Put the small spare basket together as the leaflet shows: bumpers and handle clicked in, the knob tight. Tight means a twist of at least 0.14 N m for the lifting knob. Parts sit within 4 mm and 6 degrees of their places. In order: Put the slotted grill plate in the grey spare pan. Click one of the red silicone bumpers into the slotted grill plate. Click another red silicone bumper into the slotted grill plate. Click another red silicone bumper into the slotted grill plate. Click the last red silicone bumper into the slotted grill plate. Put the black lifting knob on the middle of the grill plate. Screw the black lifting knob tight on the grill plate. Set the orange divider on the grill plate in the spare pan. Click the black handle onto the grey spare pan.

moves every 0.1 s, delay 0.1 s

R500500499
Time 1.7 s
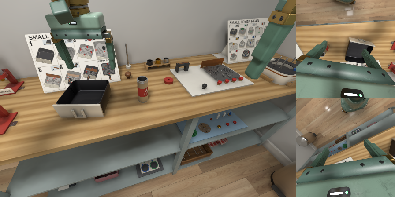C542 R555527294500600500400500501110e615503267 L459544333499600500400499501110e405505289 E500542

L500499499
B502499499
B504497498
B505495497
B507493497
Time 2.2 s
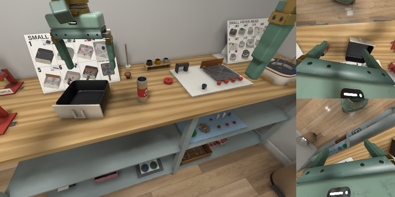C542 R555527293501600500400501501110e616503267 L459544333499600500400499501110e406505289 E500542

B509492496
R500499500 L500500500 B511491495
B512490493
B514488492
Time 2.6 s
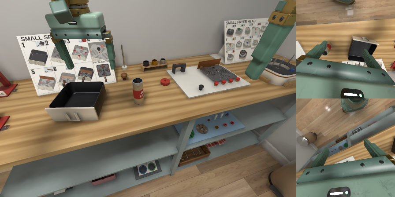C542 R555527294501600500400501501110e616503267 L459544333499600500400499501110e406505290 E500542

B515486492
B517485492
B518484491
B520483490
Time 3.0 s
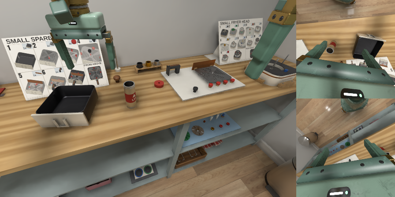C542 R555527294500600500400500501110e616503267 L459544333499600500400499501110e406505290 E500542

B521482489
B522481489
B523480488
B524479488
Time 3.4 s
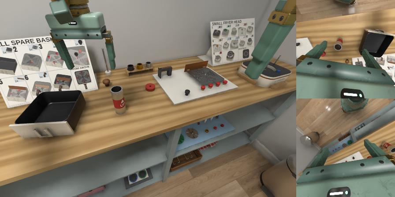C542 R555527294500600500400500501110e617503267 L459544333499600500400499501110e407505290 E500542

B525478487
B525477487
B526477487
B527477487
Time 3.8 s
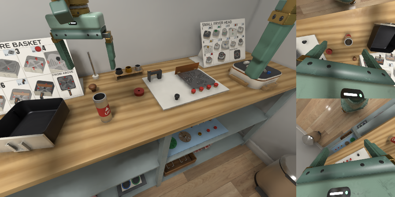C542 R555527293500600500400500501110e617503267 L459544333499600500400499501110e407505290 E500542

B527477486
B527476486
B527475486
B528475486
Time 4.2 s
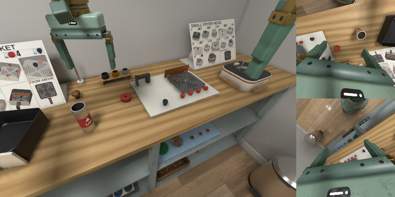C542 R555527293500600500400500501110e617503267 L459544333499600500400499501110e407505290 E500542

B528476485
B528476486
B527476486
B527476486
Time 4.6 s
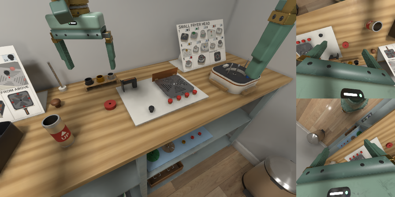C542 R555527294501600500400501501110e617503267 L459544333499600500400499501110e407505291 E500542

B526477487
B526478487
B525478487
B524479488
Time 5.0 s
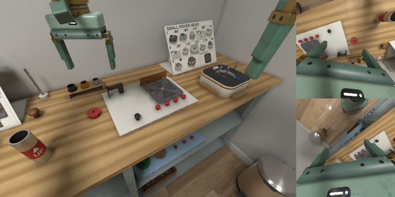C542 R555527294500600500400500501110e617503267 L459544333499600500400499501110e407505290 E500542

B523479488
B522481489
B521482489
B520483490
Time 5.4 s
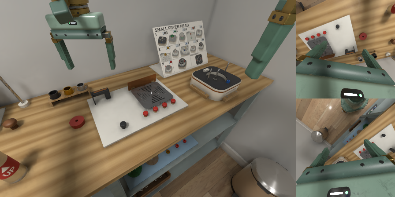C542 R555527294500600500400500501110e616503267 L459544333499600500400499501110e407505290 E500542

B518484491
B517485492
B516486492
B514488492
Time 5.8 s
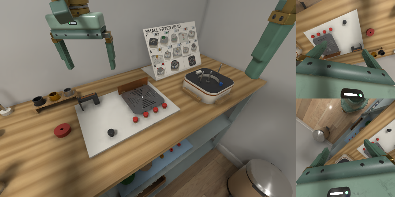C542 R555527294500600500400500501110e616503267 L459544333499600500400499501110e406505290 E500542

B512489493
B510491495
B509492496
B508494496
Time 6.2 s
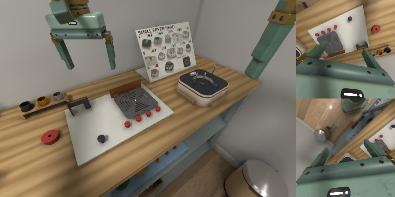C542 R555527294500600500400500501110e616503267 L459544333499600500400499501110e406505289 E500542

B506495497
B503497498
hold
hold
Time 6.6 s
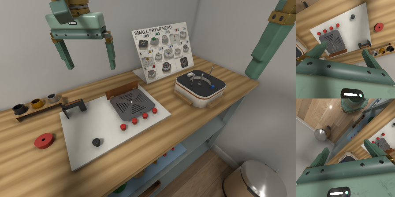C542 R555527293500600500400500501110e615503266 L459544333499600500400499501110e405505288 E500542

hold
hold
hold
hold
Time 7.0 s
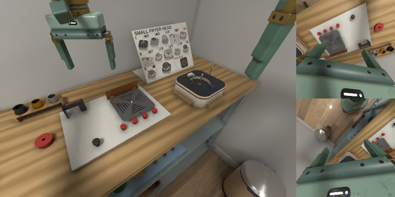C542 R555527294500600500400500501110e615503266 L459544333499600500400499501110e405505289 E500542

hold
E509499
E533497
E567495
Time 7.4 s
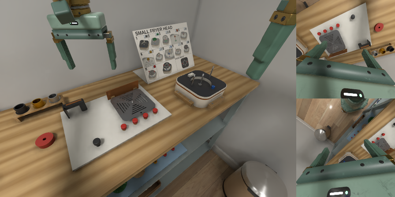C541 R557527291500600500400500505110e617503262 L463544335499600500400499505110e408505292 E502541

E600492
E624490
E634489
E628489
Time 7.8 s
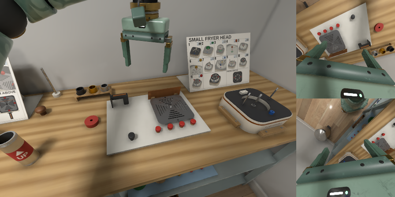C539 R579528259501600500413500549110e619503206 L514545340500600501413499549110e445506326 E529539

E608491
E573494
hold
hold
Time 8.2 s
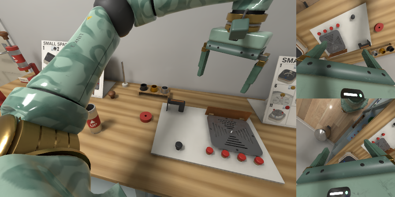C538 R584528227501600500437500578110e602504163 L554546326500600501437499578110e485506339 E550537

hold
hold
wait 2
L500501500500500500460
L505507500500499500460
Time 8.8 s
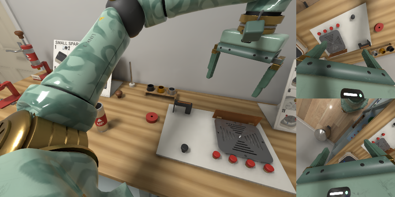C537 R584528225501600500438500579110e601504161 L556546325500600501438499579110e487507339 E552537

L511515500500497500460
L519526501500492500460
L525535501500487500460
L529542502500483500489
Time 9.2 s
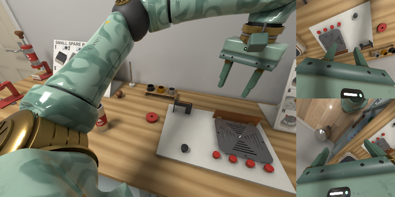C537 R584528225501600500438501579110e601504161 L562554325499600500432499574028e494512339 E552537

L532545502500481499500
L533547502500480499500
L533547502501480499500
L532546502501480499500
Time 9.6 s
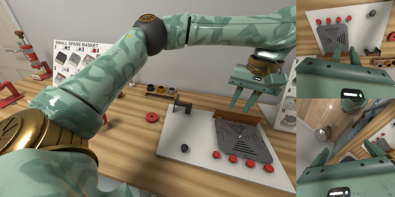C537 R584528225501600500438501579110e600504161 L575573326499600500415499553026e506521335 E552537

L530542502500481499500
L526535501500485499500
L521529501500489499500
L514520501501494499500
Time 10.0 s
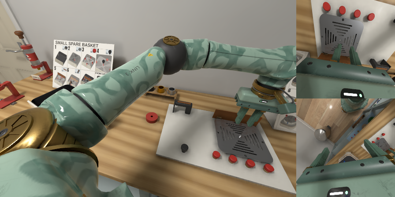C537 R584528225501600500438501579110e600504161 L587590327499600500405499531026e516531329 E552537

L509513501
L504506500
hold
hold
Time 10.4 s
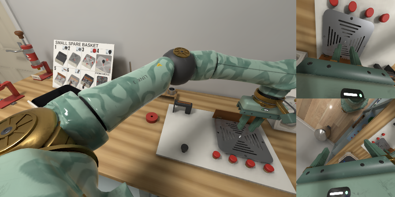C537 R584528225501600500438500579110e600504161 L590595327499600500404499527026e518534327 E552537

hold
L500499500
hold
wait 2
L500508499
